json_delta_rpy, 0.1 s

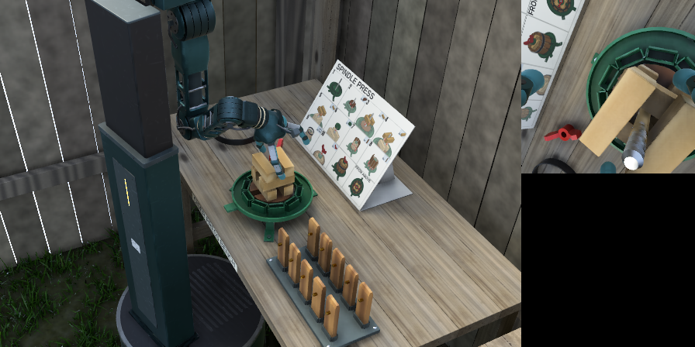R 204 -232 187, 37 -11 -92, -88 28 -39, 133, tips 0 -74 153, 65 38 153, -65 38 153. Base. Camera -806 -1302 1302, 51 59 -63, 76 -65 1

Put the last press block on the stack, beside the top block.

{"arm": {"position": {"x": 6.0, "y": -1.1, "z": 0.3}, "rotation": {"roll": 0.0, "pitch": -0.1, "yaw": -0.6}}}
